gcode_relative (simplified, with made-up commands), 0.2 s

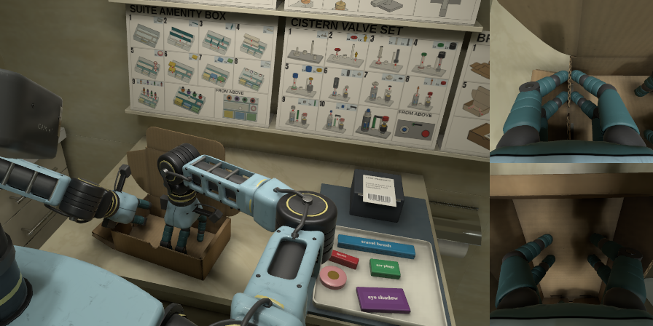R 492 -12 17, 0 0 -100, -99 16 0, 52, tips 18 -34 131, 19 34 131, -19 34 131, -19 -34 131. L 547 126 42, 72 -11 -69, -15 -99 0, 1, tips 19 6 132, 19 -11 131, -19 -11 131, -19 6 131. Base. Camera -146 -289 690, 82 18 -55, 24 -97 2

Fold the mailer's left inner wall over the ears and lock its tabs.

T1 G91 G1 X0.0 Y0.0 Z0.0 A0.0 B0.0 C0.0 S58.4
T2 G91 G1 X-1.3 Y-0.3 Z-0.5 A-1.0 B-3.2 C0.0 S0.1
T2 M100 (thumb) 0.0 -14.0 -7.7
T2 M100 (index) 0.0 20.7 -10.5
T2 M100 (middle) 0.0 16.4 -9.9
T2 M100 (ring) 0.0 -16.9 -11.3
